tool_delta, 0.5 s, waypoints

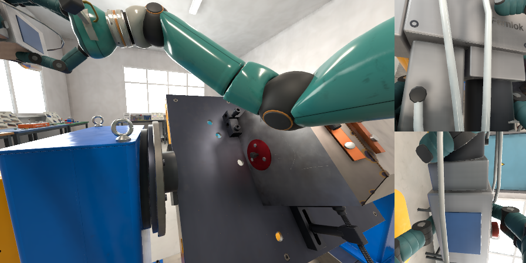R -305 -128 246, -94 22 -26, -20 -97 -11, 61, tips 0 -30 146, 12 39 149, -12 56 147. L -300 -103 160, 3 80 59, 85 -33 41, 71, tips 0 51 144, 12 -39 146, -12 -36 145. Base. Head -20 8. Camera 1084, 0 14 99, 100 0 0

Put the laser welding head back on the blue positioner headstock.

R501501499500500500538t500473499i500519499m500500500 L501501493502500501485t500472497i500523496m500521497 B500500500
